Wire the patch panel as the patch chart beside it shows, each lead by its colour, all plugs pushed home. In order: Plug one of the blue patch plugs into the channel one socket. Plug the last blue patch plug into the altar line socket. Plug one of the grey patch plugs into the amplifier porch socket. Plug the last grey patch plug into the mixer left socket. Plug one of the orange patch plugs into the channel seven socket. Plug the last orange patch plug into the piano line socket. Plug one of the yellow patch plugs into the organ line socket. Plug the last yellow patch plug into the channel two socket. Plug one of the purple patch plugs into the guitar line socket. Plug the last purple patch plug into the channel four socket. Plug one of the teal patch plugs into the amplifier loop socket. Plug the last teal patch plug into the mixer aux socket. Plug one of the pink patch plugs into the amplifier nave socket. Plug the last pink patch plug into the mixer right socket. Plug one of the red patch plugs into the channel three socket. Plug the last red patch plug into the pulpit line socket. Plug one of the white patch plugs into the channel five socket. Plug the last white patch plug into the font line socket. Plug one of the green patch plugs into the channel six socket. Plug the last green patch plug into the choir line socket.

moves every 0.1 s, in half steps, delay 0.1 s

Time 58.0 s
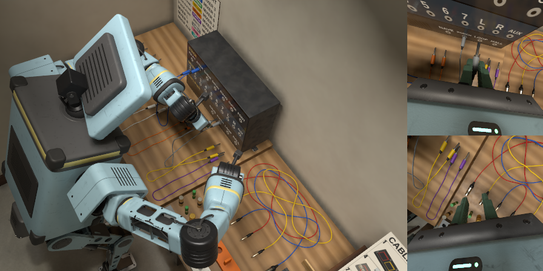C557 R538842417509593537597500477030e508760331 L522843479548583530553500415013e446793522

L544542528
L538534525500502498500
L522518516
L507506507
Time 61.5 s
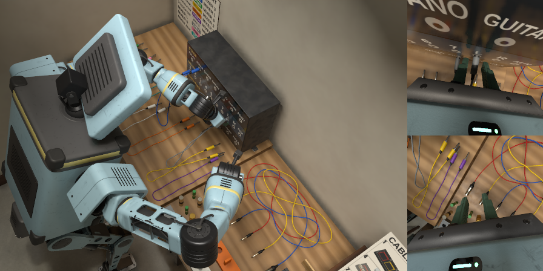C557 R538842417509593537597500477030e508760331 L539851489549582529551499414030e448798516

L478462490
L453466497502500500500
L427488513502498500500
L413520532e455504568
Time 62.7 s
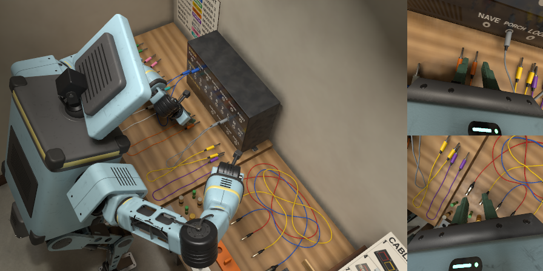C557 R538842417509593537597500477030e508760331 L506871504549581532554500416030e426808540

L504514501
hold
L500500498
L500502500500500500494
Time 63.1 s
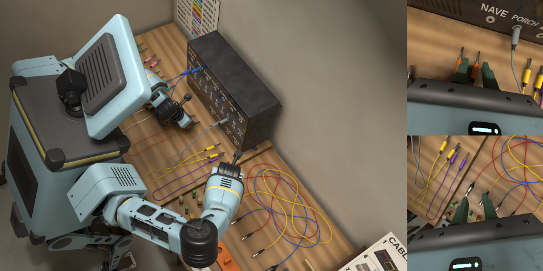C557 R538842417509593537597500477030e508760331 L506874504549581532554500416030e426809540

L496508493500500502500
L490516482498502502500
L491514484
L496506493500502500500
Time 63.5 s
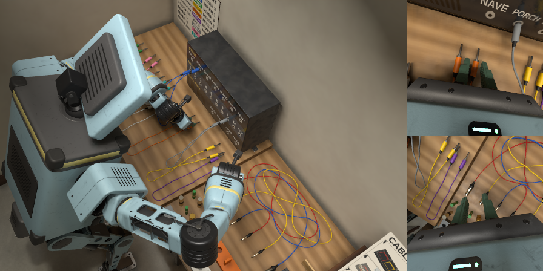C557 R538842417509593537597500477030e508760331 L505876502548582531554500416024e427810539

hold
hold
hold
L498504502
L498506502498500500500
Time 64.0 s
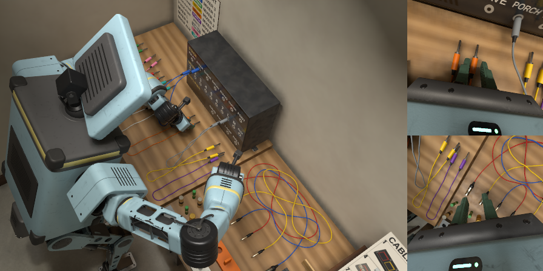C557 R538842417509593537597500477030e508760331 L505877501549582531553500415024e426811539

L500510502
L500510502
L500512500
L500512500e504500497
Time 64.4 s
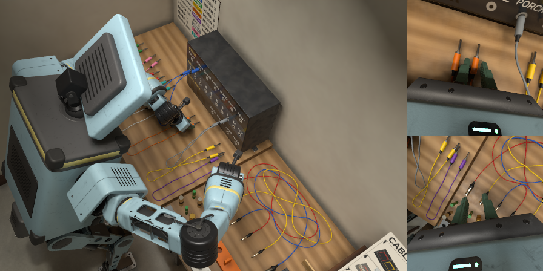C557 R538842417509593537597500477030e508760331 L505879502548582530553500415024e426812539

L500512498
L500510500
L500510500
L500500500
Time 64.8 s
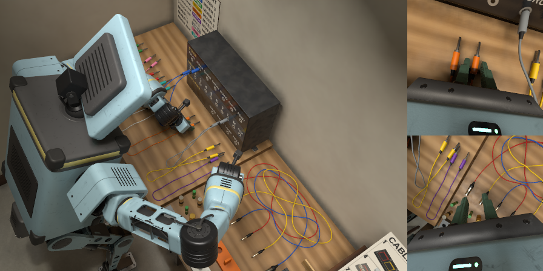C557 R538842417509593537597500477030e508760331 L505881502549582530553500415024e426812538

hold
hold
hold
hold
hold
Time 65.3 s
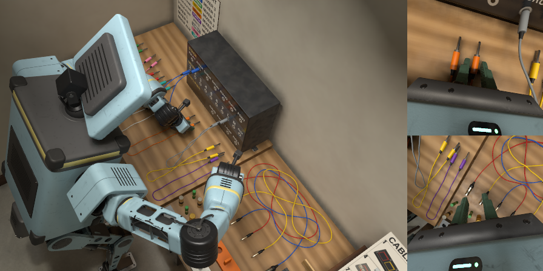C557 R538842417509593537597500477030e508760331 L505881502548582530553500415024e426812538

L502500502500500500476
hold
hold
hold
hold
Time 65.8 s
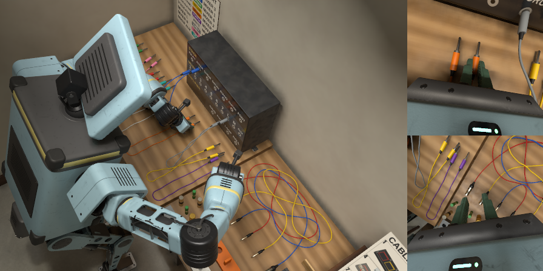C557 R538842417509593537597500477030e508760331 L505881502548582530553500415012e426812538

hold
L500472500
L500444500
L503420495e504456511
L506410489e511450506
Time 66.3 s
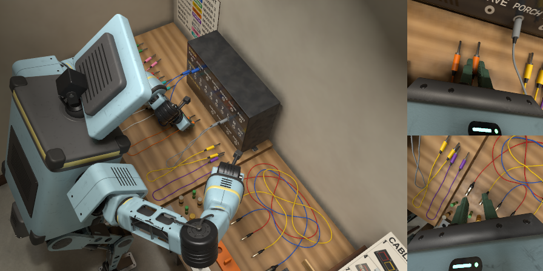C557 R538842417509593537597500477030e508760331 L505873502549582530553500415012e427807540

L513402473e524450495
L521406455500502500500e535454481
L532410445e544456467
L542424445502502500500e547462458
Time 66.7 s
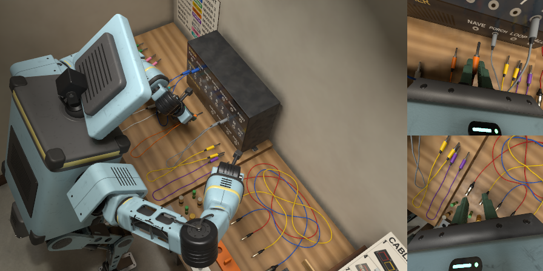C557 R538842417509593536597500477030e508760331 L508852495549582530552500415012e433797537

L551466469e537484462
L559504500500502498500e523502473
L555528520
L541532522
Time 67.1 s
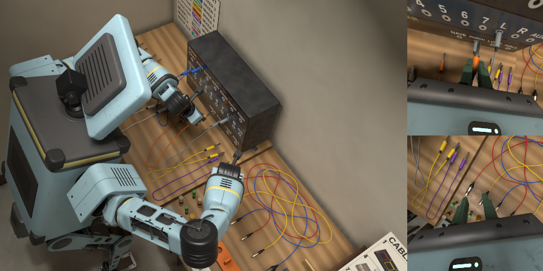C557 R538842417509593536597500477030e508760331 L520847490549582529551500414012e439796530

L523522514
hold
hold
hold
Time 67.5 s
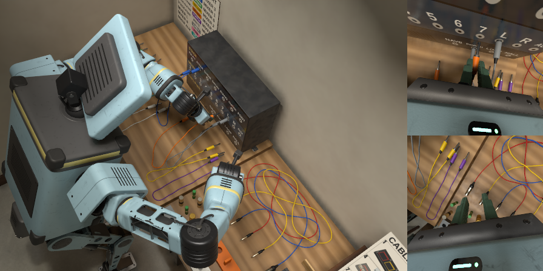C557 R538842417509593537597500477030e508760331 L524851493550582529551500414012e440798529

L503500505
L507502507
L512502508
L516500509
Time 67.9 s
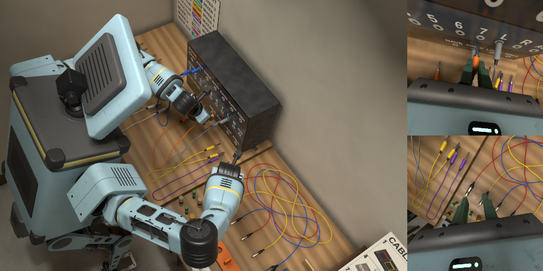C557 R538842417509593537597500477030e508760331 L525851494550582529551500414012e440798529

L519500513
L521500514
L524500516
L524500518
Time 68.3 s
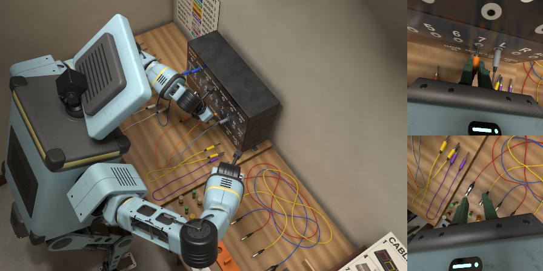C557 R538842417509593537597500477030e508760331 L528851496550582529551500414012e441798528

L526500519
L528500519
L529500521e508492490
L522500518
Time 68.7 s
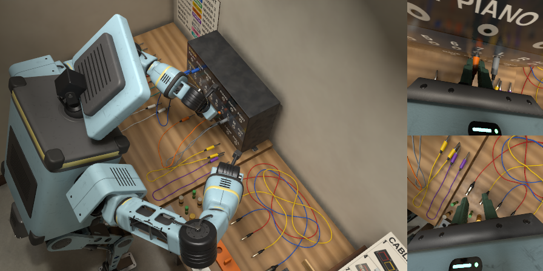C557 R538842417509593537597500477030e508760331 L532851498549582528551500414012e442798526

L517500515
hold
L510500510
L503500505
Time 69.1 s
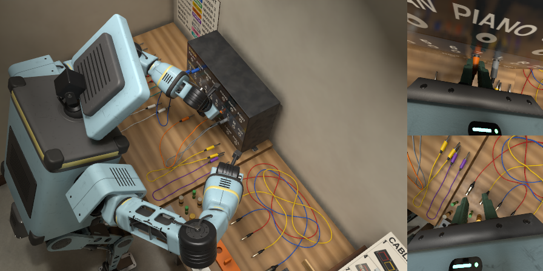C557 R538842417509593537597500477030e508760331 L533851498548583528551500414012e442797525

hold
hold
hold
L500500500500500500500
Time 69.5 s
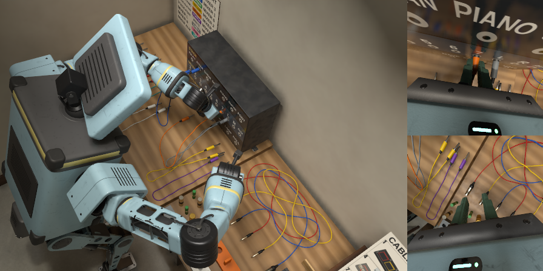C557 R538842417509593537597500477030e508760331 L533851498549582529551499414012e442797526

hold
hold
hold
L500500500500500500517
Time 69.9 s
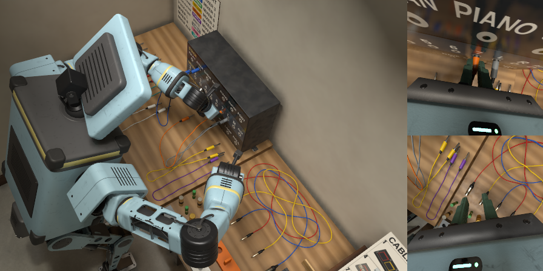C557 R538842417509593537597500477030e508760331 L533851498549582528551499414012e442797526

hold
hold
hold
L495492497502500500500
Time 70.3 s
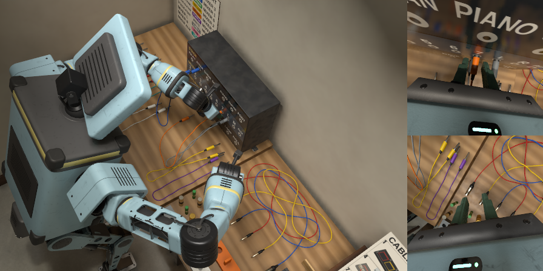C557 R538842417509593537597500477030e508760331 L533851498549582528551499414029e442797526

L484470493
L464454485498498502500
L435456470494498509500
L408474459489498518500e483480526
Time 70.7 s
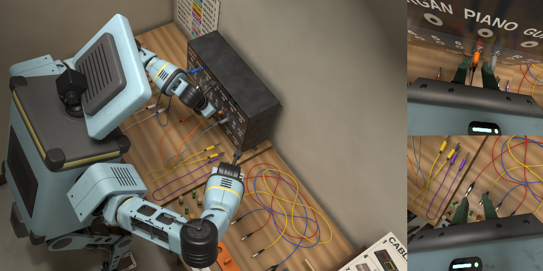C557 R538842417509593537597500477030e508760331 L527844496548583529551500414029e441795528

L391494455485498526500e479490527
L382514461483496528500e475506529
L379532477485494526500e466520535
L390542502489494518500e457526541
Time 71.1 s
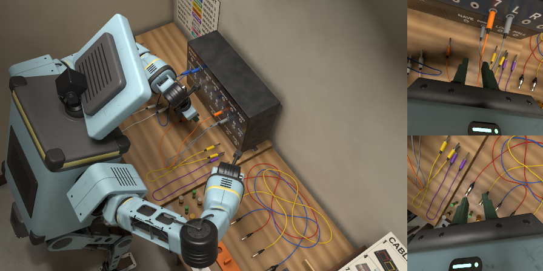C557 R538842417508593537597500477030e508760331 L504844487533592520553500415029e436793534

L415544525497492507500
L442550548504492497500
L467552570512492487500
L491548577514492481500
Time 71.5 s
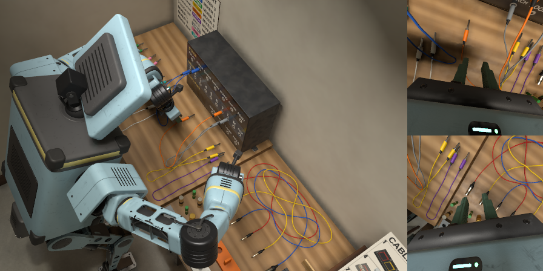C557 R538842417509593537597500477030e508760331 L488855497532592523558500419029e423800545

L518536568516494478500e469512518
L538528556516496480500
L548542545513498483500
L544560536510498488500
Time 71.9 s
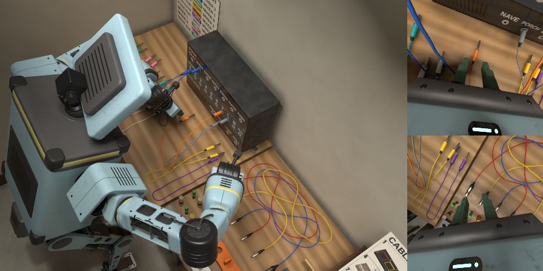C557 R538842417509593537597500477030e508760331 L493862509542584533561501421029e419802547

L529564525
L515554511502500498500e504524489
L505530503e503510495
L502508500
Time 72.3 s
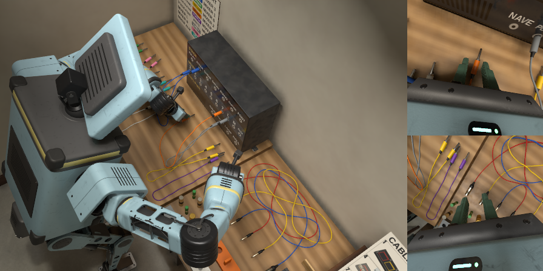C557 R538842417509593537597500477030e508760331 L499874513546581536562501421029e419809545

hold
hold
hold
L500500500500500500497
L502504498500506500500
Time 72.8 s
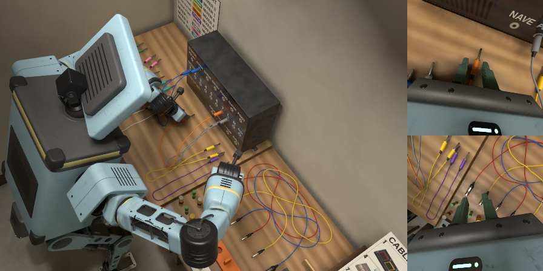C557 R538842417509593537597500477030e508760331 L499874513546581536562500421029e420809545

L502508498498514500500
L502512498498518502500
L501512496498516502500
L499512496498510500500
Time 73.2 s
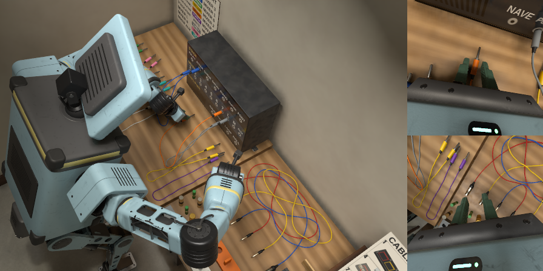C557 R538842417509593537597500477030e508760331 L499876512548582531553500416026e418809546

L500512500
L500512500
L500512500
L500512500
